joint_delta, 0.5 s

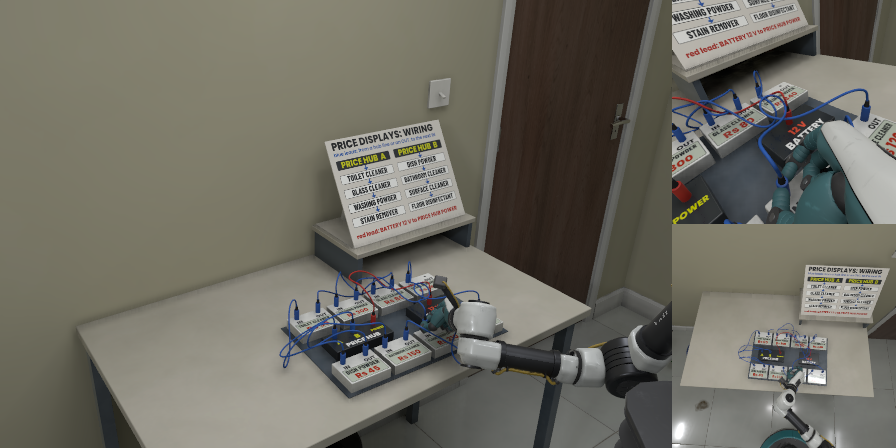R joints 7 21 93 -33 -79 130, 471 -503 52, 64 -29 -71, -37 -93 4, 2, tips 18 34 107, 18 57 108, 7 45 64, -10 43 57, -22 41 51. Torso joints 350. Base. Camera 563 781 899, 8 -90 -42, -99 -10 2

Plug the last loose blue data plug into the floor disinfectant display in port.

R505494476505504490498t502523485i505479484m500500499r500500499l501499501 B500500500
